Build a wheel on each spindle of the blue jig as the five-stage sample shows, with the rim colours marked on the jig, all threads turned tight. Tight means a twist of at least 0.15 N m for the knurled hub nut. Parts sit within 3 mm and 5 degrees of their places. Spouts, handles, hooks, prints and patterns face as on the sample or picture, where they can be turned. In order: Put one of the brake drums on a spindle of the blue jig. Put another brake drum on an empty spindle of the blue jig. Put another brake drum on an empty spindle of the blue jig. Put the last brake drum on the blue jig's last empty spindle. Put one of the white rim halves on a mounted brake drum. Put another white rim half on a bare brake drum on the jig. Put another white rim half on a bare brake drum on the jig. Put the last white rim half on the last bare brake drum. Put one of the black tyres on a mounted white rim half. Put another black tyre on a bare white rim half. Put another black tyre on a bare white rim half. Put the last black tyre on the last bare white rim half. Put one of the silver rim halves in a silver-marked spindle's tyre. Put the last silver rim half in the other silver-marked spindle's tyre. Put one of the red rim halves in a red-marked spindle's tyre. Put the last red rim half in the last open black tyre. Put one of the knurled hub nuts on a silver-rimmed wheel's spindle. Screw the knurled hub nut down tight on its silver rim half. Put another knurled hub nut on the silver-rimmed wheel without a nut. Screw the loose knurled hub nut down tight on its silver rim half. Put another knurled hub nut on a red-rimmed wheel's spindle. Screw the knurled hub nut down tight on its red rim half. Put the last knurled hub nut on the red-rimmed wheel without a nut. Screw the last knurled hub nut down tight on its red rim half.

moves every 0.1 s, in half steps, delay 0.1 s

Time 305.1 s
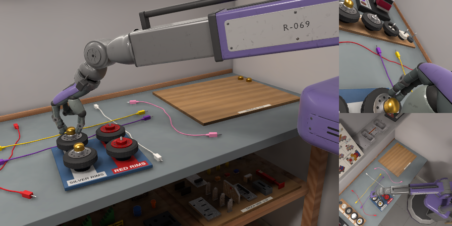C521 R434595459501600501401501517028t515526622i524569623m507569623r491531578l482532570e484539449

R502496501497392501500
R502496501497390501500
R502496501497390501500
R503498499497390501500
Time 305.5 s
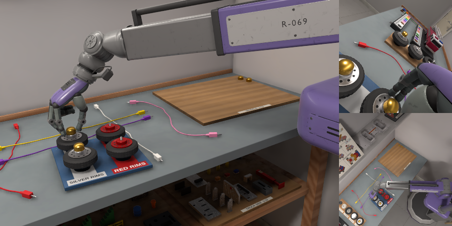C521 R434594459500600502418501443028t515526622i524569623m507569623r491531578l482532570e477540467

R503498499497392498500i500498500m500498500
R502496501497408498500t500504501i499494500m500494500
R502496501498428499500
R503496499498460499500t500505500i500496500m500495500
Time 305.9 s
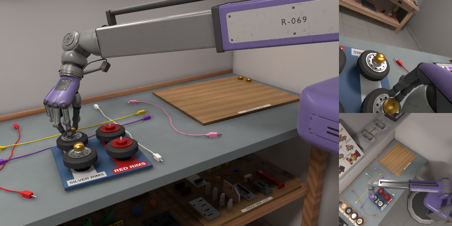C521 R434595459499600501478500402025t515527622i524567623m507567623r491531578l482532570e459540476

R503496499499486497500t500503499m500498499
R503496499499518497500t501510496i499495499m499495498r500499497l501500499
R503498499500546500500t501517494i499491498m499492496r500499496l501499496
R503498499500576500500t502519493i498490498m499491496r500499496l502499496
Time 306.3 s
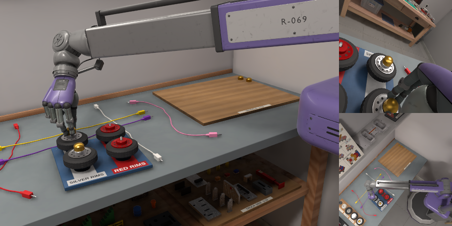C521 R434594459500600500491500400018t515530622i524563623m506563623r491531578l482532570e455540476

R501496498500596500500t502519493i498490497m500491496r500499496l502499496
R501496498500608500500t503519493r500499496l501500496
R501496498501610503500m500491497r500499496l501499496
R501496498501608503500r500499496l501499496
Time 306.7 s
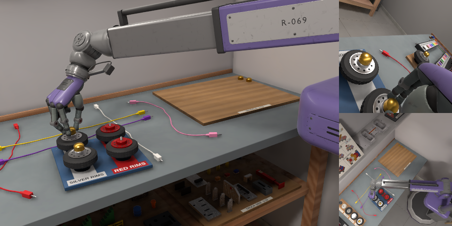C521 R434595459501600500434501425016t515531622i523562623m506562622r492530573l484531564e471540471

R503496499501610503500r500499496l501500497
R502498501502610501500
R503498499502608501500r500499496l500500498
R501496498502606501500
